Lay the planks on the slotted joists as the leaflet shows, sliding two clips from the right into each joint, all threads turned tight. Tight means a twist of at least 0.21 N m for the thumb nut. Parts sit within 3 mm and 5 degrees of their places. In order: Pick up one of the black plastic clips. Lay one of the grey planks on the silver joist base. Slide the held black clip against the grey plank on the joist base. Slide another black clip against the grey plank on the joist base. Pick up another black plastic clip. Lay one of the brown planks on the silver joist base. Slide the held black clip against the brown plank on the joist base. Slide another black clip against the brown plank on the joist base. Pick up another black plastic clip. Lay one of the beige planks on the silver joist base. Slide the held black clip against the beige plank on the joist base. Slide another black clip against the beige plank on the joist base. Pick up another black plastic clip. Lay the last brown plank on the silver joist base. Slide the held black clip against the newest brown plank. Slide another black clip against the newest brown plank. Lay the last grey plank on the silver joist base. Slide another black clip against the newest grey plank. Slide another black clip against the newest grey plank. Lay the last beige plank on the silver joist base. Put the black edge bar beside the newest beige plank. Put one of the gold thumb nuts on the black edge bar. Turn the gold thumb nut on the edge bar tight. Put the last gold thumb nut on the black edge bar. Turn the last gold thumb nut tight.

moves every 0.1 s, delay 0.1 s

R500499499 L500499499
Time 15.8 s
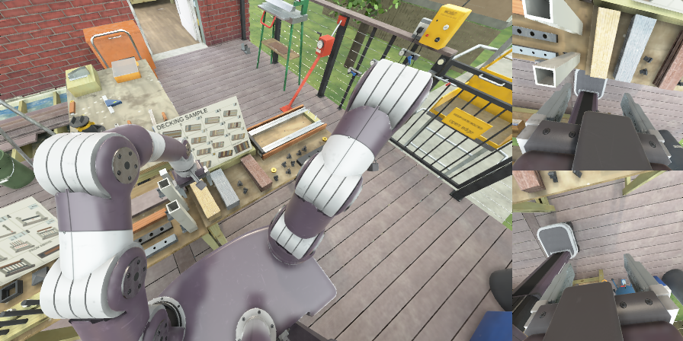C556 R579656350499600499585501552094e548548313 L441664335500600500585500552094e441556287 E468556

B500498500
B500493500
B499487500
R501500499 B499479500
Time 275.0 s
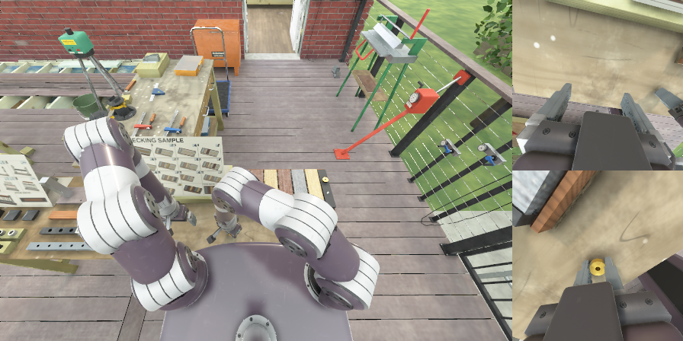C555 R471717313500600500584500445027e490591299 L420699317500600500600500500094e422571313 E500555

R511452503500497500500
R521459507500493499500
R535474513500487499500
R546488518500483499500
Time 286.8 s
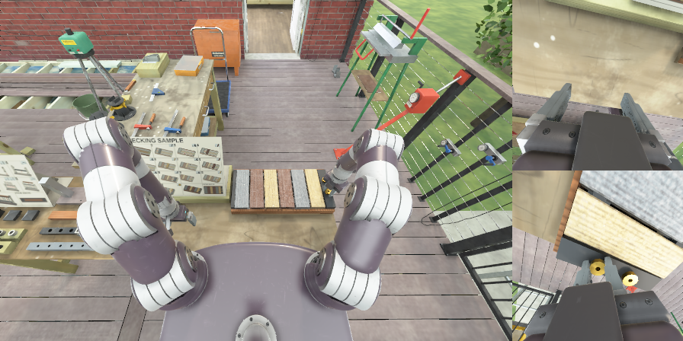C555 R587707358500600500440500580027e573590325 L420699317500600500600500500094e421571313 E500555

R500499499500522500500
R500499499500542500500
R500499499500552500500
R500499499500554500500
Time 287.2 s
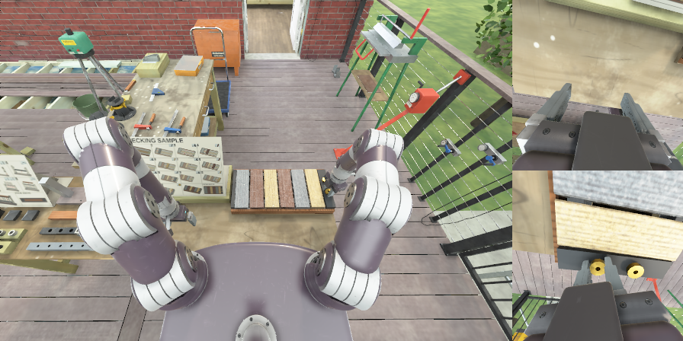C555 R587707358500600500485500599027e573590326 L420699316500600500600500500094e421571313 E500555

R500499499500555500500
R500499498501555501500
R500499498501555501500
R500499498500555500500
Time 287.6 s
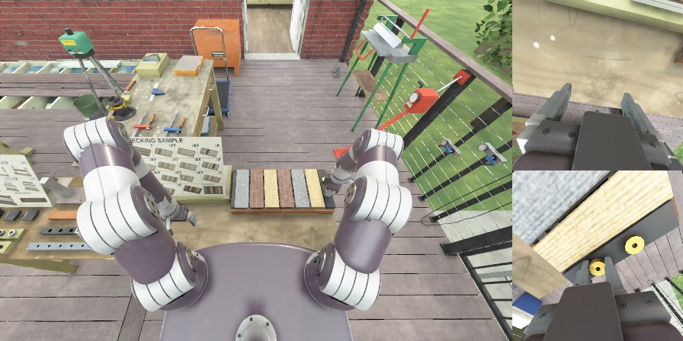C555 R587707358500600500559500580027e573590325 L420699316500600500600500500094e421571312 E500555

R500499498500555500500
R500499498500555500500
R500499498500555501500
R500499498500555501500
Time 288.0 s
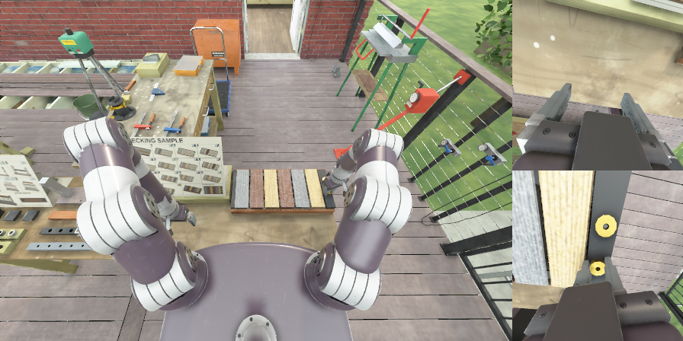C555 R587707358500600500599500515027e573590325 L420699316500600500600500500094e421571312 E500555

R500499498500555500500
R500499498500554500500
R500499498500554501500
R500499498501555501500
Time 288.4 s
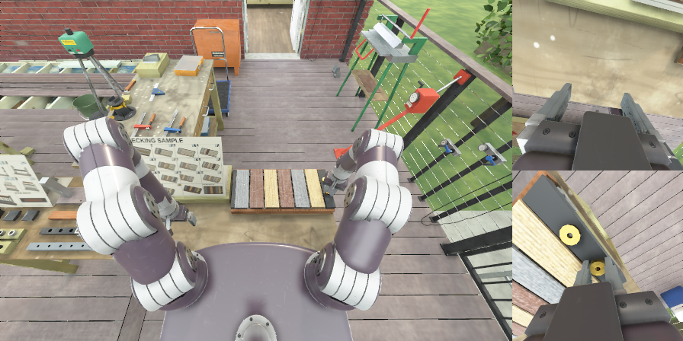C555 R587707358500600499581500441027e573590325 L420699316500600500600500500094e421571312 E500555

R500499498501555500500
R500499498501555501500
R500499498501555501500
R500499498501555500500
